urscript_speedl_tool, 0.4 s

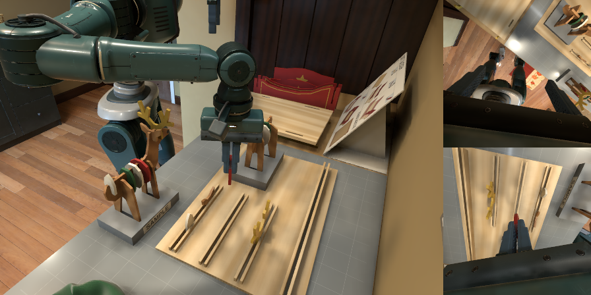R 25 355 462, 1 100 0, -100 1 7, 5. L -17 169 898, 0 100 0, -8 0 -100, 110. Base. Camera 543, 1 56 83, 100 -2 0

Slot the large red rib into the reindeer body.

speedl(in_tool([-0.098, -0.046, -0.145, 0.01, 0.00, -0.71]), a=5) # right
rq_move(254) # right
speedl(in_tool([0.000, 0.000, 0.000, 0.00, 0.00, 0.00]), a=5) # left
rq_move(0) # left
set_base([0.000, 0.000, 0.000])
